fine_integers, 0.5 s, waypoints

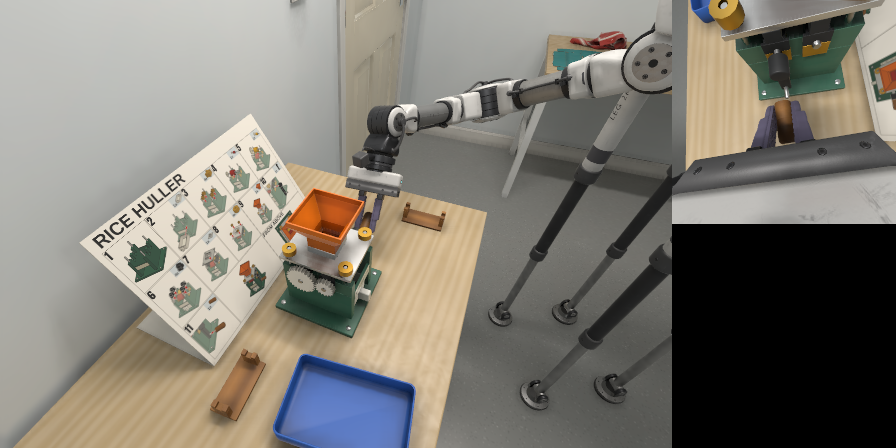R 768 72 86, 23 57 -78, 92 -39 -1, 21. Base. Camera 841 610 614, -1 -72 -69, -100 4 -2
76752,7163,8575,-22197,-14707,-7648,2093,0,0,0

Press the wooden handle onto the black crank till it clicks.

77190,7520,4385,-22025,-13383,-9115,0,5,8,3
